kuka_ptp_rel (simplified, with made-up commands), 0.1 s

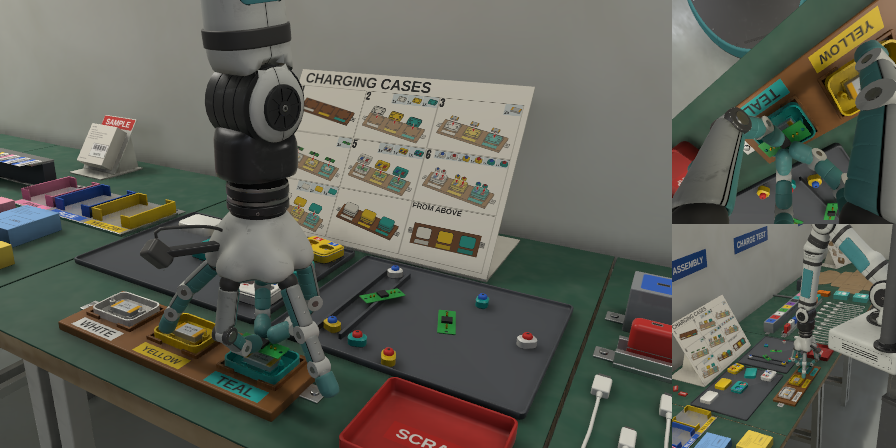R joints -11 41 132 2 7 -13, 401 71 38, 0 0 -100, 93 37 0, 11, tips 0 -13 133, 102 -33 137, 8 11 133, -8 11 133, -102 -34 138. Torso joints 781. Base. Camera 136 -395 370, 57 74 -35, 79 -61 2

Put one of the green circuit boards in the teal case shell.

PTP_REL {A1 0.02, A2 0.51, A3 -0.15, A4 0.13, A5 -0.36, A6 -0.15}
GRIP(0.0)
